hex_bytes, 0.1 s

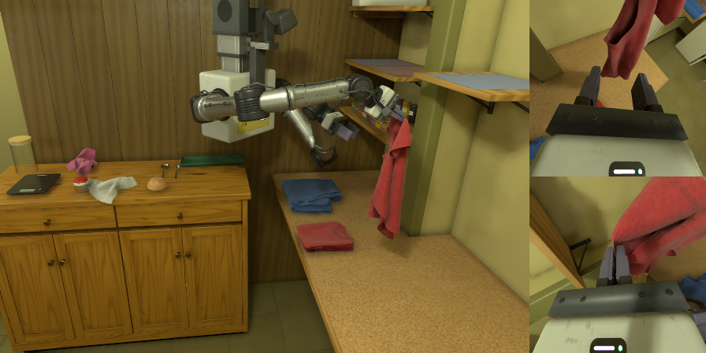R 433 298 1212, 85 53 8, -52 85 -9, 3. L 321 405 1366, 72 41 -56, -58 -9 -81, 50. Base. Camera 891, 1 39 92, 100 -2 0

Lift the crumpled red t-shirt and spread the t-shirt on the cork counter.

800800800800800800FA6800800800800800800775800800800
